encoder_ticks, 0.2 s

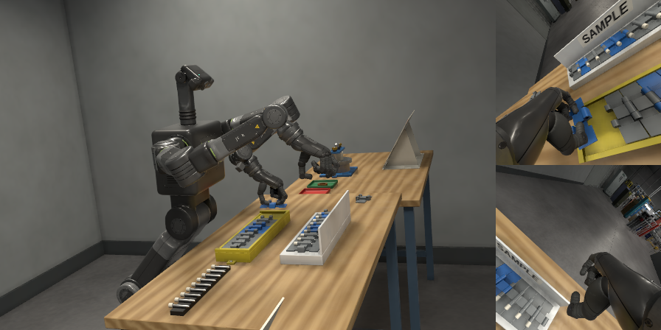R joints 93 54 -64 70 78 -78 4, 601 -402 231, 0 0 -100, 99 17 0, 21, tips 17 22 106, 17 73 107, 6 44 74, -10 40 66, -22 39 60. L joints 109 -3 -108 116 68 -89 130, 342 -75 65, 0 1 -100, -99 -14 0, 8, tips 18 -30 106, 19 -62 108, 6 -45 62, -10 -42 56, -22 -42 51. Torso joints 292. Base. Camera 991 -1916 580, -36 91 -18, 93 35 -11
3108,2667,1317,2849,2938,1161,2094,21,17,22,106,17,73,107,6,44,74,-10,40,66,-22,39,60,3289,2012,822,3370,2818,1031,3525,8,18,-30,106,19,-62,108,6,-45,62,-10,-42,56,-22,-42,51,292,0,0,2048

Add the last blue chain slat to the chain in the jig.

3111,2667,1313,2849,2940,1162,2095,22,17,21,106,17,73,107,6,44,74,-10,40,67,-21,40,59,3217,2007,856,3372,2737,1011,3446,0,18,-37,103,20,-53,104,6,-45,62,-10,-42,57,-21,-41,52,292,0,0,2048
